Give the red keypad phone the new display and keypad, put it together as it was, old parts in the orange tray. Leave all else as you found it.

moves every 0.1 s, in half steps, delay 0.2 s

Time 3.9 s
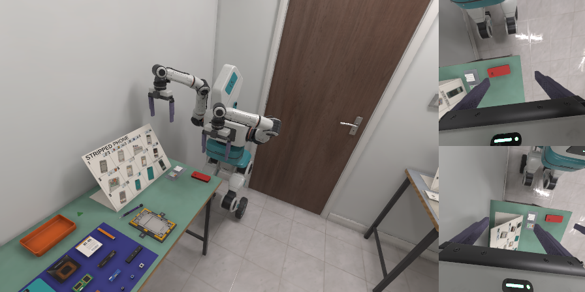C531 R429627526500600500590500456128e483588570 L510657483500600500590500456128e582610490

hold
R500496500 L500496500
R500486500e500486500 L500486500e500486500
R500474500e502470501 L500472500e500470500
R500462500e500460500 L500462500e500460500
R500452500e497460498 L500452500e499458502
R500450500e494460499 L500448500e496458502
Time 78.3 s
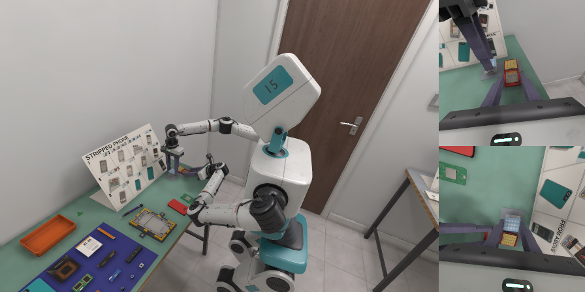C531 R450693487500600500411500545043e522620506 L471698493427550547554500584047e497667390

hold
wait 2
R500512500
R500524500
R500524500
R500516500
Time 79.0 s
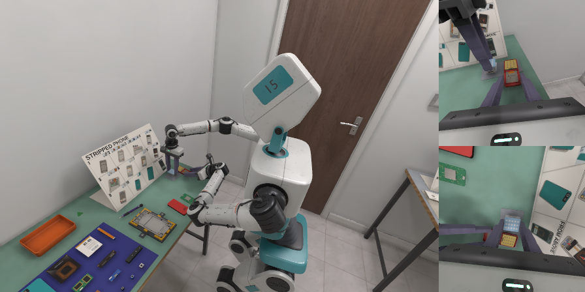C531 R450695487500600500411500545043e522622506 L472698493427550547554500584047e497667390

R500508500
hold
hold
R499502502498498499507
hold
R500502500500500500500
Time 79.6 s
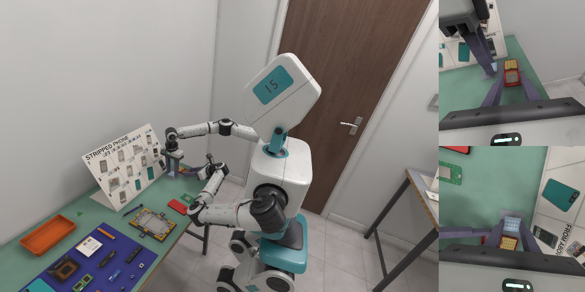C531 R450698487500600500411500545043e522623506 L472698493427550547554500584047e497667390

hold
hold
R500500500
R500500500500500500497
hold
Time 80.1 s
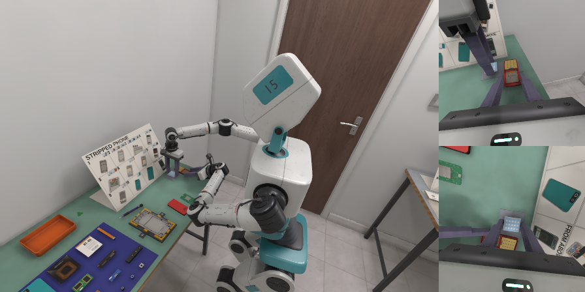C531 R450698487500600500410500544050e522623506 L471698493427550547554500584047e497667390

hold
hold
R500500500500500500497
hold
R500500500500500500497
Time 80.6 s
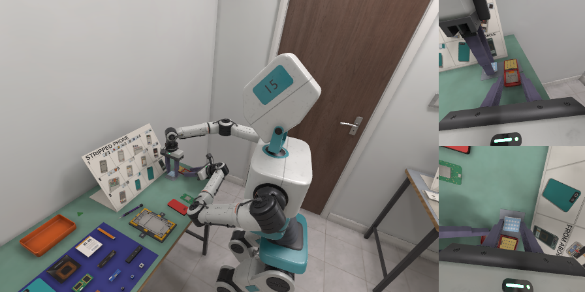C531 R450698487500600500410500544045e522623506 L471698493427550547554500584047e497667390

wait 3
R500488500 L500488500
R500472500 L500476500
R500454500 L500470500
R500444500 L498468496
R500438500 L486466476500498500500
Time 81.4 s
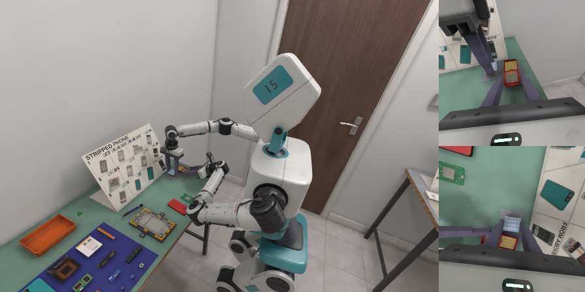C531 R450693487500600500410500544044e522620506 L471694493427550547554500584047e496665391

R500442500 L471470449500494500500
R500456500 L459480426500494500500
R501470498 L453488413500492500500
R499484497 L448492409500492500500
L448492409497492501500
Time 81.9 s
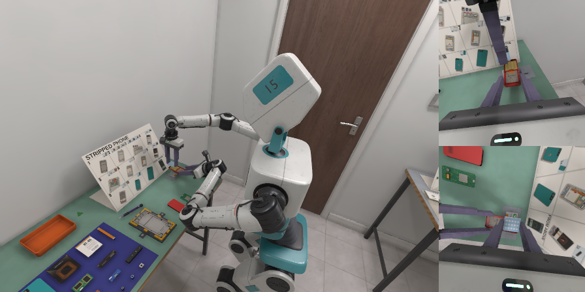C531 R450679487500600500410500544044e523614506 L463687478425550544550499586047e489664378

R500500500 L448492406497492501500
L448492406500492500500
L449492407500492500500
L448490409500492500500
L448492409500492500500
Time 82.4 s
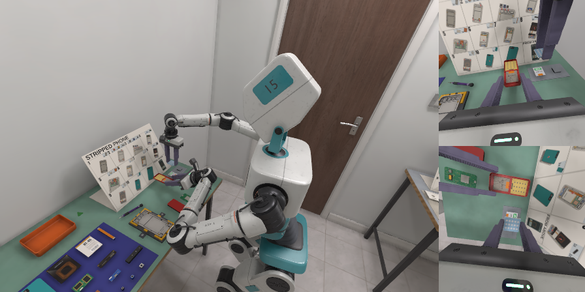C531 R450678487500600500410500544044e522613506 L449684452423550538544500590047e483661354

L449492407500492500500
L449492407500492500500
L449490407500490500500
L449490407499490502500
L447492408497492501500
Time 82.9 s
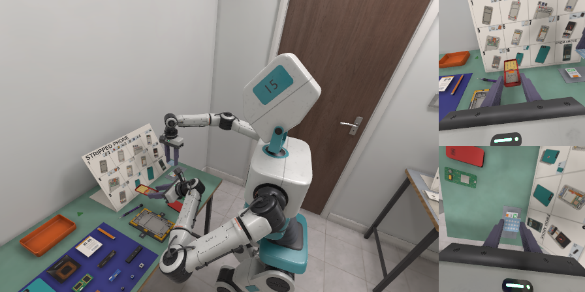C531 R450678487500600500410500544044e522613506 L434682426420550532537499593047e485655329

L442492412500492500500
L437492416503492499500
L427492426509488500500
L415494436519482499500
L406496451531476499500
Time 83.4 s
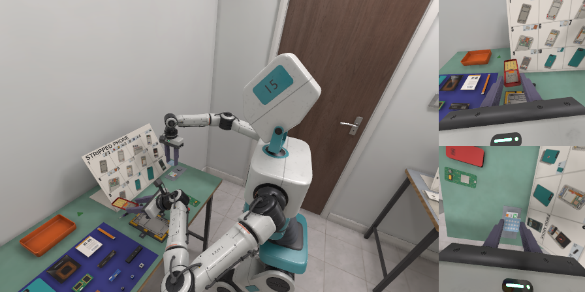C531 R450678487500600500410500544044e522613506 L417679402417550527529497596047e491647311

L401496464539474499500
L399496475543474501500
L398498481543474501500
L397498483543476501500
L397498483543478501500
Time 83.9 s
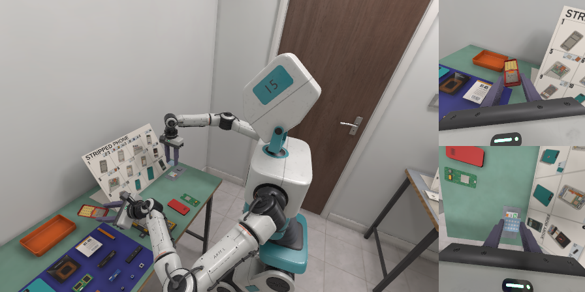C531 R450678487500600500410500544044e522613506 L389678392412542523506462592047e490650315

L397498483543478501500
L398498486543478501500
L408498487538482501500
L423498491533484503500
L444498494524488502500
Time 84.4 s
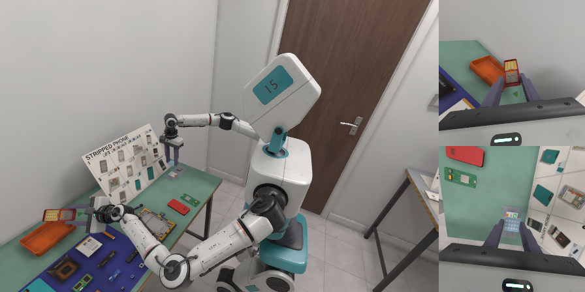C531 R450678487500600500410500544044e522613506 L361678387408533520490429570047e484655330

L463500497515492502500
L481500501509496500500
L495498502
hold
hold
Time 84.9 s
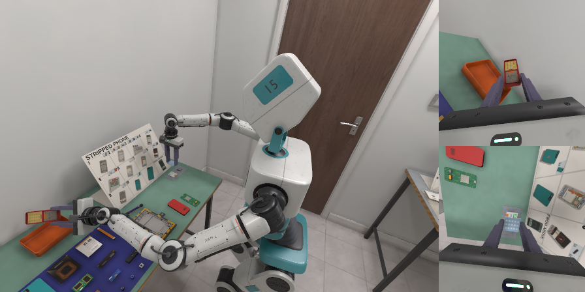C531 R450678487500600500410500544044e522613506 L352678386406530518486420558047e482655339

hold
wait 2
L499500502515494497500
L498500503532488495500
L498500503545484493500
L497500501554480494500
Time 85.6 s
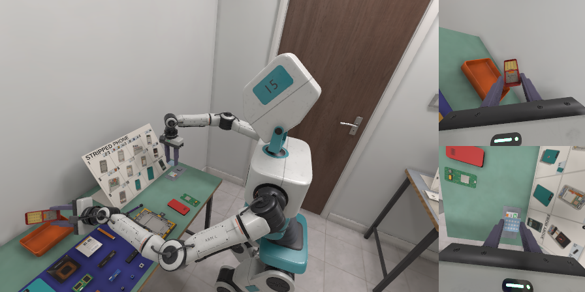C531 R450678487500600500410500544044e522613506 L352678387406529518482414547047e482656341

L496498502557478493500
L496498502557478493500
L496498502559478494500
L499500502556480495500
L499500502546484496500
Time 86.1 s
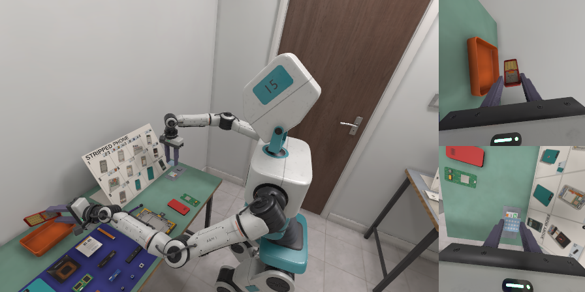C531 R450678487500600500410500544044e522613506 L351677387405527514471405491047e484663349

L499500502534488496500
L500500500519492499500
hold
L498498499500500500500
hold
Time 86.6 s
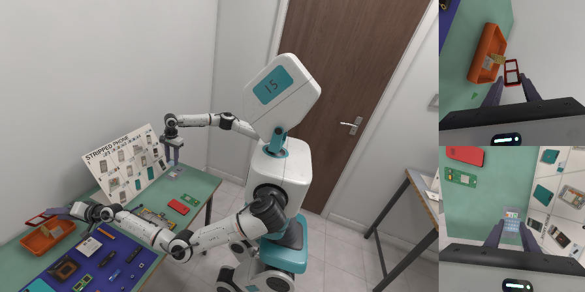C531 R450678487500600500410500544044e522613506 L351678387404526512472412463047e486666354

L500500500
hold
hold
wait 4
L500498500490504501500
L500498500480508503500
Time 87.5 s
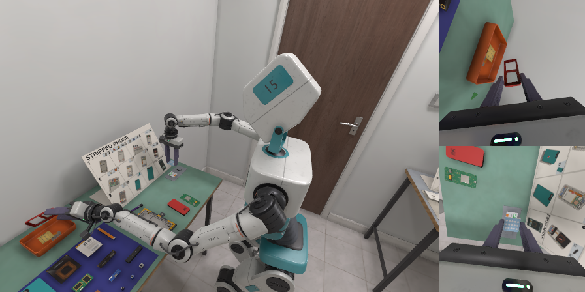C531 R450678487500600500410500544044e522613506 L350678387404526512471412463047e486665354

L500500500469512503500
L500502500456516505500
L501502498447518504500
L501500498443520507500
L503500499440522508500
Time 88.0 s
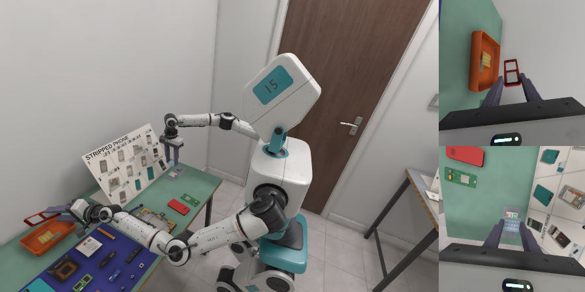C531 R450678487500600500410500544044e522613506 L350678387405527515472404500047e484662348

L505502498440522508500
L509500500443522507500
L520500502443522507500
L553500507447522504500
L589502514452522500500
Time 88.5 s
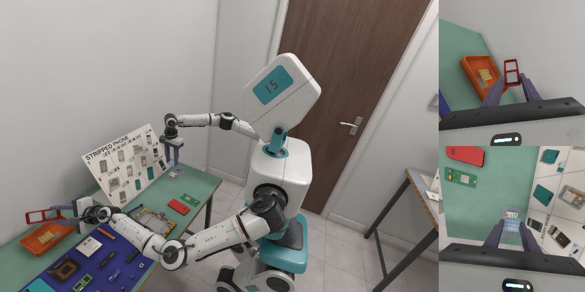C531 R450678487500600500410500544044e522613506 L353678387406529518486419557047e482656338

L606504516455522498500
L607504517456522496500
L606504519458522497500
L606502519459522500500
L607502517459524500500
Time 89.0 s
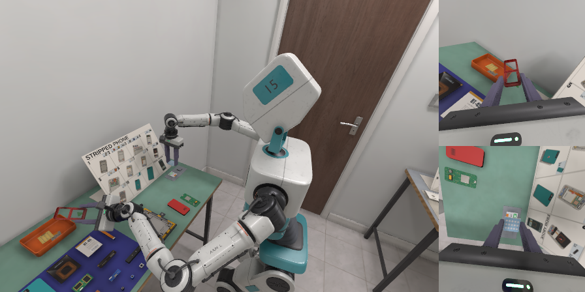C531 R450678487500600500410500544044e522613506 L381678391411539522501452588047e489652318

L606502519459524500500
L603500526458526501500
L600500534459526500500
L596502545468524500500
L592504557479520500500
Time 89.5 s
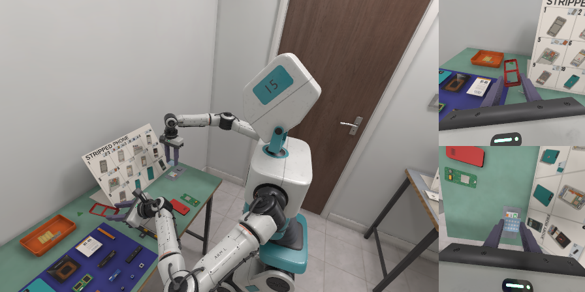C531 R450678487500600500410500544044e522613506 L410679397416548525524490597047e492646309

L582504570491516500500
L575504579498514499500
L569506585500514500500
L567506589500512500500
L564508589500512500500
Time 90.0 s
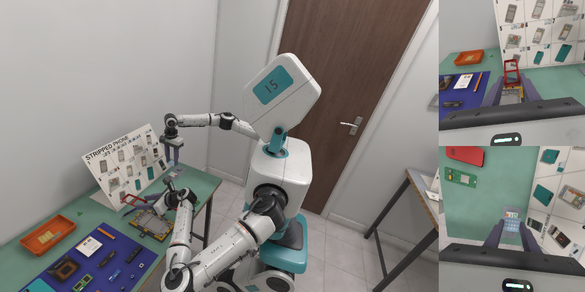C531 R450678487500600500410500544044e522613506 L433681417421551534539500592047e488651319

L564508589502512501500
L564508589503512499500
L564508587501512498500
L559512582500512500500
L554522572502512501500
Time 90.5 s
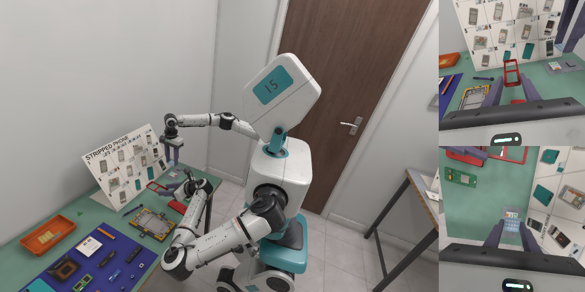C531 R450678487500600500410500544044e522613505 L451683441425551543549500587047e484660341

L537540548502508501500
L520554525
L508552509
L502542504
L500528500
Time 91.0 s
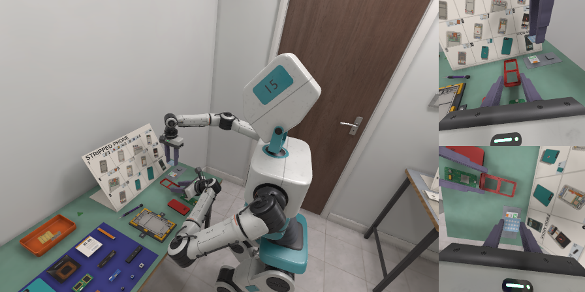C531 R450678487500600500410500544044e522613506 L460694453427550547554500584047e487667350

L499520497498500499515
L498510499
hold
hold
L500500500
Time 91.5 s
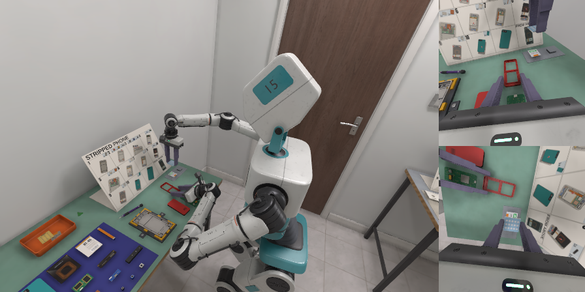C531 R450678487500600500410500544044e522613506 L460699453427550547554500584062e488668349

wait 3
R498508487500502500500 L507488495
R497516473 L516474488
R494526458500504500500 L522462482
R492534445500508500500 L521456475
R491542435502508501500 L502460460
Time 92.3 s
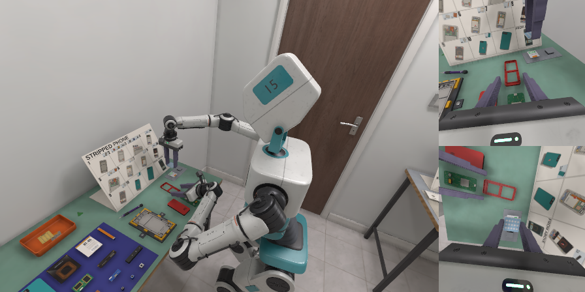C531 R449682481500600500411500546044e521615503 L463694451427550547554500584062e487667349

R489544430502508501500 L479468447
R491542435499508502500 L456480436
R493536448499508502500 L440490432
R495528468 L434492430
R496522482 L435492429
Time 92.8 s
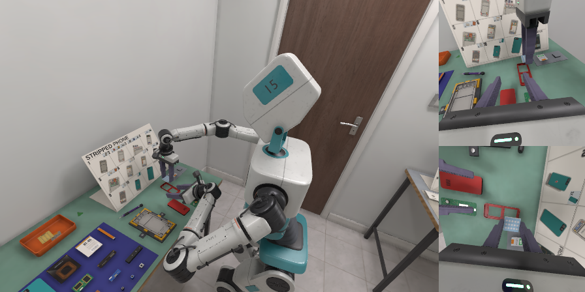C531 R447693464500600500415500553044e516621492 L456686435427550547554500584062e486660331

R498512495 L435492429
R501504498 L435490429
R500500500 L436492427
L435492429
L435492429
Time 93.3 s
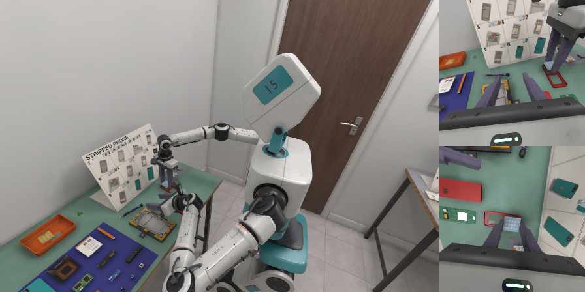C531 R446696462499600500416499554044e516622490 L437684415427550547554500584062e493647309

L436492430
L443492438
L453494448
L466496462
L476498473
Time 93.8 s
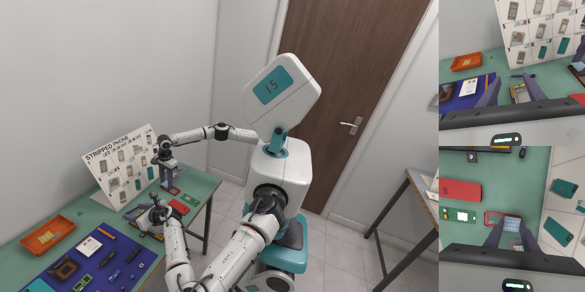C531 R446696462499600500416500554044e516622490 L421682398427550547554500584062e500637298

L487500486
hold
hold
hold
hold
hold
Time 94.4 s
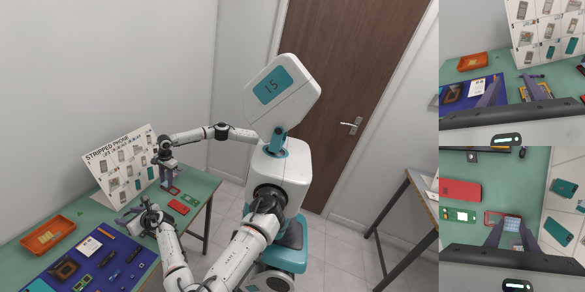C531 R446696462499600500416500554044e516622490 L418681394427550547554500584062e501636297

hold
R500510500
R500518500
R500518500501502498500 L500500500
R499512502
R500506500500500500500
hold
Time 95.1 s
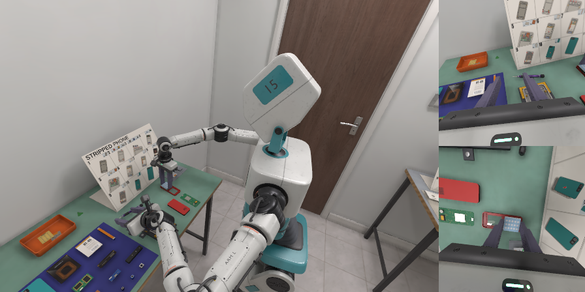C531 R446699462500600500416500554044e515624489 L418682394427550547554500584062e501636297

hold
R500500500500500500507
hold
hold
hold
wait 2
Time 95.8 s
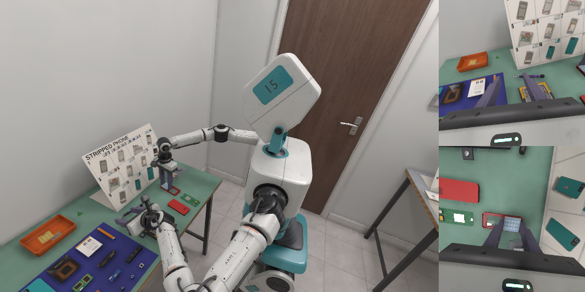C531 R446700462500600500416500554051e516624489 L418681394427550547554500584062e501636297

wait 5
R498496499
R498494499500500500460
R498494499500500500460
R500498500500500500460
hold
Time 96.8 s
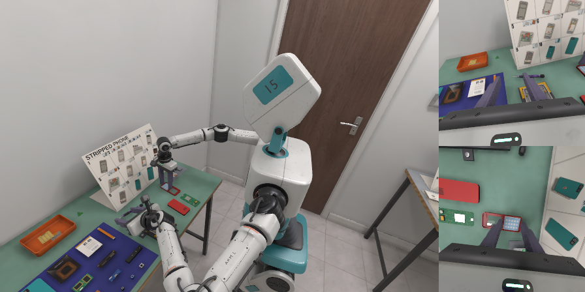C531 R446699461500600500416500554051e515624489 L418681394427550547554500584062e501636297

R500500500500500500461
hold
hold
hold
hold
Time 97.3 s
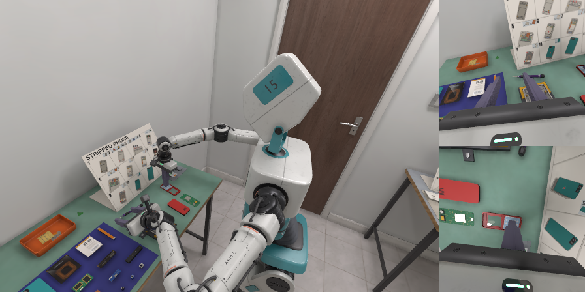C531 R446699461500600500416500554000e515624489 L418681394427550547554500584062e501636297

R500504500
R500508500
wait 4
R500502500
hold
R500502500
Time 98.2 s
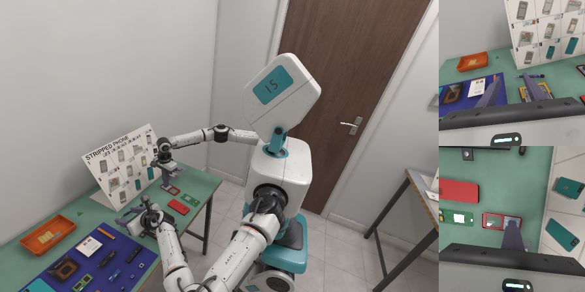C531 R446700461500600500416500554000e515624489 L418681394427550547554500584062e501636297

R500502500
hold
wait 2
R500502500
hold
R502504501
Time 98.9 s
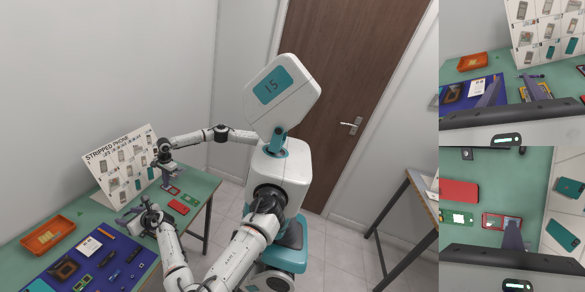C531 R446700461500600500416500554000e515625489 L418681394427550547554500584062e501636297

hold
hold
hold
hold
R501504503
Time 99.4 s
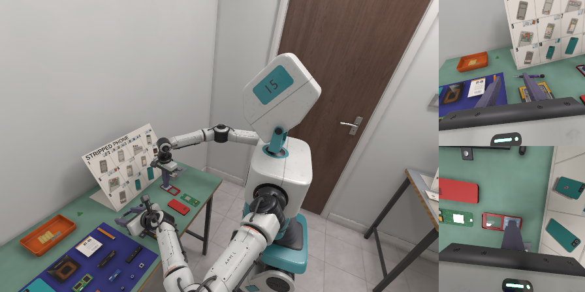C531 R446700461500600500416500554000e516625489 L418681394427550547554500584062e501636297

hold
hold
R502502501
hold
hold
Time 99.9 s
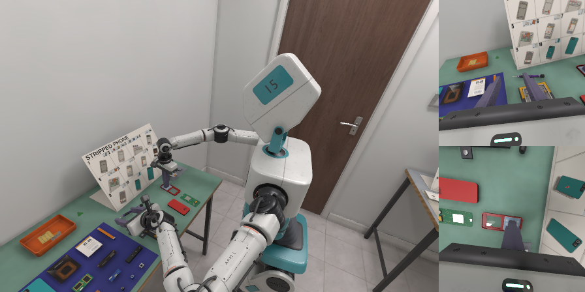C531 R446701462500600500416500554000e516625489 L418681394427550547554500584062e501636297

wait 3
R500484500
R501468503500504500510
R501466510500520500507
R502476517500538500509
R502486517500558500500
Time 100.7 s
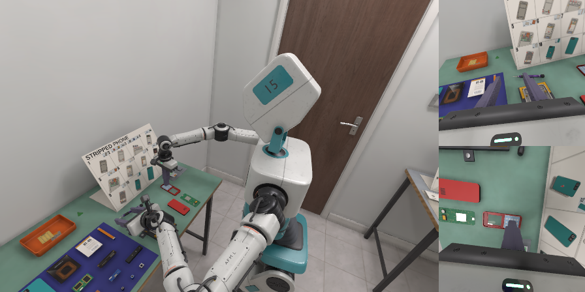C531 R447696463500600500420500560000e516622491 L418681394427550547554500584062e501636297

R502494517498574499514
R504498518500580500500
R503498520500582500516
R503498523500582500500
R503500523500580500506
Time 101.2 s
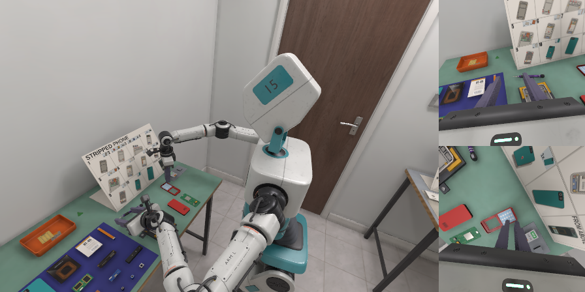C531 R447694468500600500476500597020e517621495 L418681394427550547554500584062e501636297

R503500523500580500500
R502500524500582500505
R503500523500582500500
R505500524500580500506
R504500525500580500500
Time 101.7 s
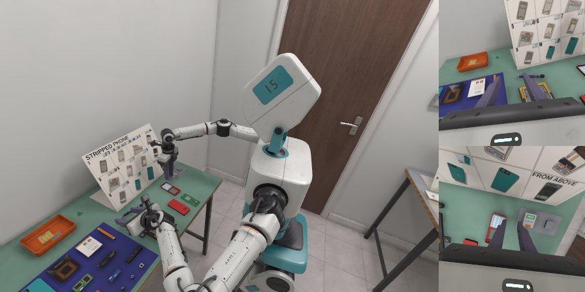C531 R448694474500600500552500586031e519620499 L418681394427550547554500584062e501636297

R503502523500580500505
R503500523501582498500
R503500523501582498506
R503500523500580500500
R503500523500578500504
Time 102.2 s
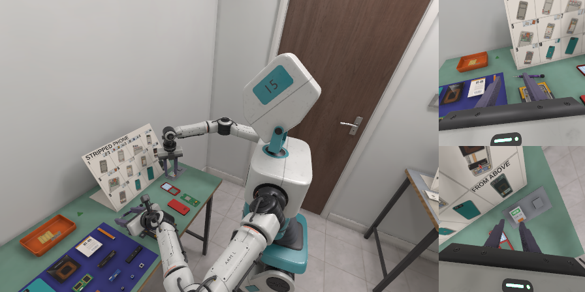C531 R449694481500600500597500524048e521620503 L418681394427550547554500584062e501636297

R504500521500572500500
R505500516500562500500
R502500513500546500500
R501500510500530500500
R502500505500516500500
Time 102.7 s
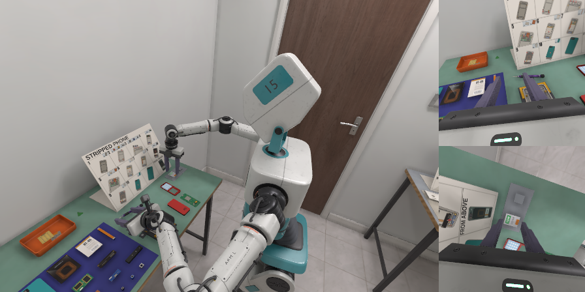C531 R450694486500600500593500462052e522619506 L418681394427550547554500584062e501636297

R500500500500504500503
hold
hold
hold
hold
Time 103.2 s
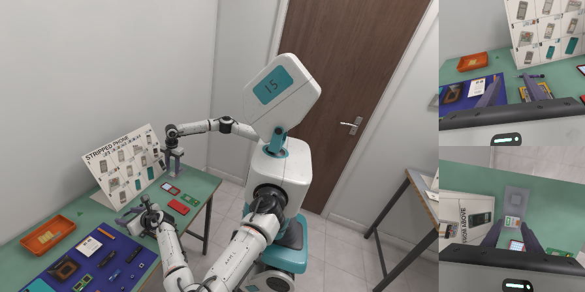C531 R450694487500600500590500456055e522619506 L418681394427550547554500584062e501636297

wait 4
R500512500
R500524500
R500526500
R500520500
R500512500500502500500
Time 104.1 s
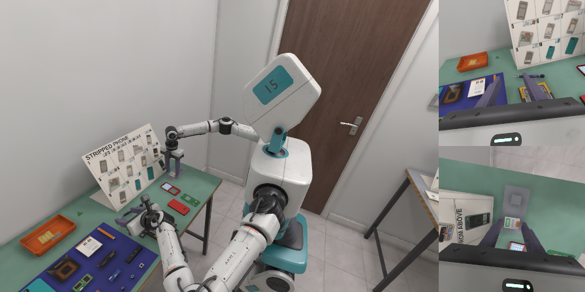C531 R450698487500600500590500456055e522621506 L418681394427550547554500584062e501636297

hold
hold
R500500500500500500497
hold
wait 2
R500500500500498500497
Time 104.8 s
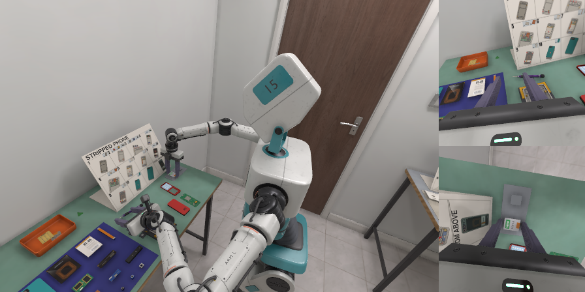C531 R450699487500600500590500455052e522622506 L418681394427550547554500584062e501636297

hold
R500500500500500500497
hold
R500500500500500500497
hold
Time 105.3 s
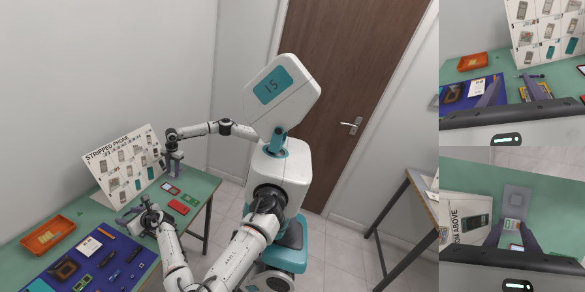C531 R450699487500600500590500456046e522622506 L418681394427550547554500584062e501636297

R500500500500500500497
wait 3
R502484497
R502470492500496500500
R502474488500474500500
R503488483500448500500
R503498479500432500500
